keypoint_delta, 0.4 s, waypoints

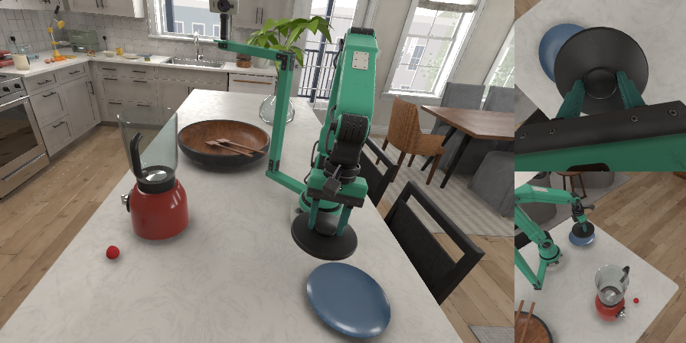R 185 382 442, -3 99 -10, -97 0 24, 51. Camera 585, 4 50 86, 100 -9 0

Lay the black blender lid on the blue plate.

R567596468496501518517501481
